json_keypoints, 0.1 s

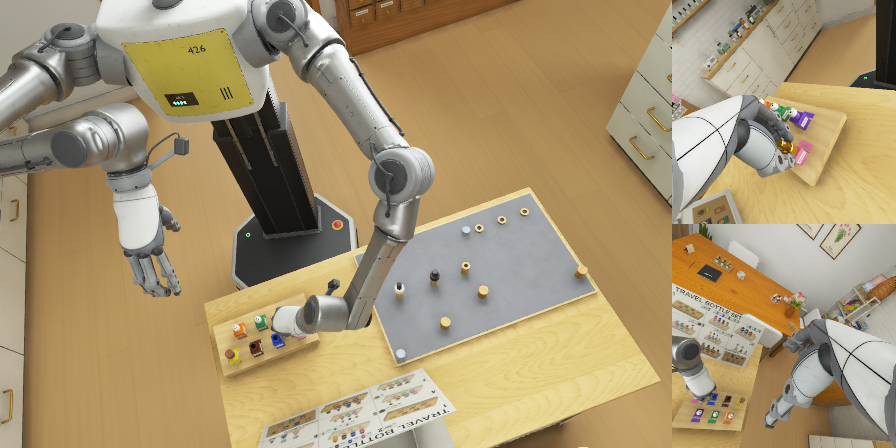R 562 11 548, 0 0 -100, 100 0 0, 104, tips 9 -10 133, 25 112 135, 7 113 135, -11 113 131. L 555 133 87, 1 0 -100, 27 96 0, 17, tips 16 -33 134, 26 -66 135, 7 -66 135, -11 -47 60. Base. Camera 951 365 1253, -51 -9 -86, 5 99 -13
{"right": {"points": [562.6, 11.2, 667.6, 500.6, 10.9, 547.7, 624.3, 11.0, 547.5], "thumb": [8.8, -10.0, 133.1], "index": [24.9, 112.2, 134.9], "middle": [6.5, 112.7, 135.3], "ring": [-11.4, 113.1, 131.3]}, "left": {"points": [553.5, 132.7, 207.0, 559.9, 150.3, 87.0, 549.9, 114.9, 86.9], "thumb": [15.7, -33.1, 133.9], "index": [26.2, -66.4, 134.9], "middle": [6.8, -65.7, 134.5], "ring": [-10.8, -46.7, 60.5]}, "base": [0.0, 0.0, 0.000]}

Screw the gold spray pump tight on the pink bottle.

{"right": {"points": [562.9, 10.4, 667.5, 500.8, 10.1, 547.7, 624.5, 10.2, 547.4]}, "left": {"points": [555.7, 132.7, 206.5, 563.6, 149.7, 86.5, 547.1, 115.6, 86.6], "thumb": [15.7, -32.2, 133.9], "index": [26.1, -67.3, 134.9], "middle": [6.7, -66.5, 134.6], "ring": [-10.7, -46.2, 60.4]}, "base": [0.0, 0.1, 0.000]}
